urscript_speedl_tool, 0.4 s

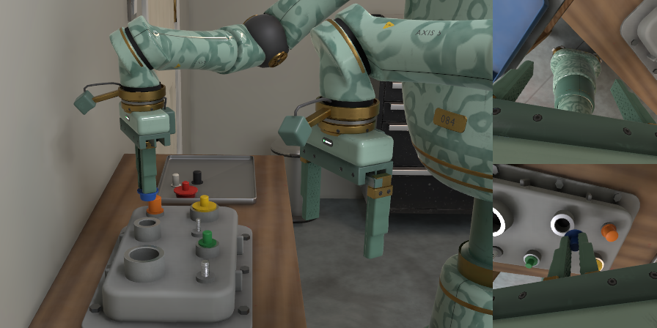R -149 383 1022, 1 100 0, -41 0 91, 12. L 113 335 753, 0 100 0, -49 0 87, 110. Base. Camera 525, 0 33 95, 100 -1 0

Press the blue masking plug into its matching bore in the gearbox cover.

speedl(in_tool([0.015, -0.039, 0.003, -0.02, 0.00, -0.02]), a=5) # right
rq_move(254) # right
speedl(in_tool([0.000, 0.000, 0.000, 0.00, 0.00, 0.00]), a=5) # left
rq_move(0) # left
set_base([0.000, 0.000, 0.000])
